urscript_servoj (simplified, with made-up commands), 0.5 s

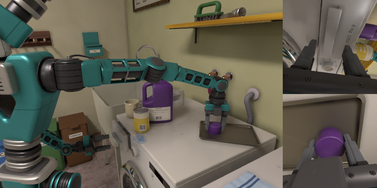R joints 86 48 127 30 61 71 -70, 337 -726 879, 0 0 -100, 6 100 0, 57. L joints 35 5 -107 62 -112 -40 67, 340 -183 757, 40 -92 0, -2 -1 100, 56. Torso joints 230. Camera -455 -547 1311, 93 19 -32, 18 -98 -5
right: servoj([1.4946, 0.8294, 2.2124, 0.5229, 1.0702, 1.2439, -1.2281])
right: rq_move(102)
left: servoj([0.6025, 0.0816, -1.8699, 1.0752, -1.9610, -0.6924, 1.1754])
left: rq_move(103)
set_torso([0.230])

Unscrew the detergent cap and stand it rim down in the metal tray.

right: servoj([1.4744, 0.8413, 2.2274, 0.4986, 1.0765, 1.2488, -1.2234])
right: rq_move(128)
left: servoj([0.5958, 0.0745, -1.8676, 1.0627, -1.9562, -0.6944, 1.1858])
